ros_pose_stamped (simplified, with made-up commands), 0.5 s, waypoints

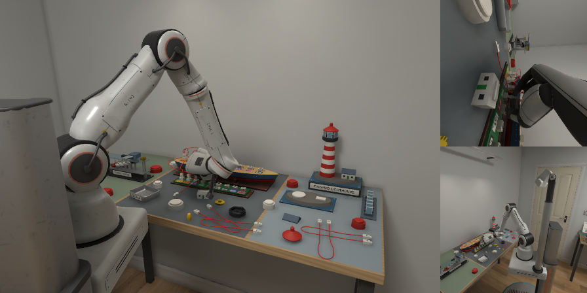R 620 -205 37, 78 -11 -61, 30 93 22, 0, tips 24 53 154, 26 80 157, 9 64 89, -15 62 79, -32 60 72. Base. Camera -574 -410 534, 95 11 -29, 11 -99 -2
pose: {position: {x: 0.6204, y: -0.2050, z: 0.0375}, orientation: {x: 0.186, y: 0.878, z: 0.030, w: 0.440}}
gripper: {position: 0.0000}
thumb: {thumb_x: 0.0239, thumb_y: 0.0529, thumb_z: 0.1543}
index: {index_x: 0.0258, index_y: 0.0798, index_z: 0.1566}
middle: {middle_x: 0.0092, middle_y: 0.0641, middle_z: 0.0888}
ring: {ring_x: -0.0149, ring_y: 0.0616, ring_z: 0.0789}
little: {little_x: -0.0317, little_y: 0.0595, little_z: 0.0717}
base: {forward: 0.0000, left: 0.0000, turn_left: 0.000}

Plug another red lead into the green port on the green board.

pose: {position: {x: 0.6175, y: -0.2049, z: 0.0395}, orientation: {x: 0.190, y: 0.878, z: 0.028, w: 0.439}}
thumb: {thumb_x: 0.0275, thumb_y: 0.0770, thumb_z: 0.1408}
index: {index_x: 0.0306, index_y: 0.0568, index_z: 0.1423}
middle: {middle_x: 0.0092, middle_y: 0.0641, middle_z: 0.0889}
ring: {ring_x: -0.0144, ring_y: 0.0622, ring_z: 0.0779}
little: {little_x: -0.0309, little_y: 0.0600, little_z: 0.0719}
base: {forward: 0.0001, left: -0.0001, turn_left: 0.000}
